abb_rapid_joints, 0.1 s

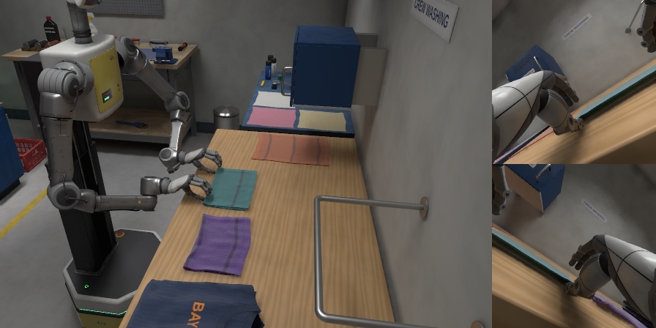R joints -4 21 -43 87 -102 -46 122, 531 -124 835, 83 0 -56, 56 0 83, 38, tips 14 23 134, 25 77 135, 6 77 135, -12 77 132. L joints 29 31 -95 87 -64 -88 125, 531 85 836, 83 0 -56, -56 0 -83, 36, tips 14 -24 134, 24 -77 135, 6 -76 135, -12 -77 132. Torso joints 825. Base. Camera 877 -1391 1749, -12 85 -51, 99 14 1
T_ROB_R: MoveAbsJ [-3.7,21.5,-43.0,87.0,-102.1,-45.5,122.1], vmax, fine, tool0;
T_ROB_R: g_MoveTo 37.5;
T_ROB_R: Set_thumb [14.1,23.1,134.1];
T_ROB_R: Set_index [25.0,76.7,135.2];
T_ROB_R: Set_middle [6.3,77.1,135.2];
T_ROB_R: Set_ring [-11.5,77.1,131.5];
T_ROB_L: MoveAbsJ [29.3,30.9,-94.7,86.9,-64.4,-87.5,124.5], vmax, fine, tool0;
T_ROB_L: g_MoveTo 36.4;
T_ROB_L: Set_thumb [14.2,-23.8,134.0];
T_ROB_L: Set_index [24.5,-76.5,135.3];
T_ROB_L: Set_middle [6.4,-76.4,135.2];
T_ROB_L: Set_ring [-11.6,-76.8,131.6];
Set_torso [825.0];
Set_base [0.0,0.0,0.0];

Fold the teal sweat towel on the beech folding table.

T_ROB_R: MoveAbsJ [-5.6,22.0,-43.1,89.9,-101.9,-45.6,120.6], vmax, fine, tool0;
T_ROB_R: g_MoveTo 37.2;
T_ROB_R: Set_thumb [14.1,24.2,134.1];
T_ROB_R: Set_index [25.0,76.5,135.2];
T_ROB_R: Set_ring [-11.5,77.2,131.5];
T_ROB_L: MoveAbsJ [28.9,31.6,-95.5,89.7,-64.7,-89.3,122.8], vmax, fine, tool0;
T_ROB_L: g_MoveTo 35.8;
T_ROB_L: Set_thumb [14.2,-25.0,134.0];
T_ROB_L: Set_index [24.7,-77.1,135.0];
T_ROB_L: Set_middle [6.4,-76.3,135.2];
T_ROB_L: Set_ring [-11.6,-76.9,131.5];
Set_torso [826.0];
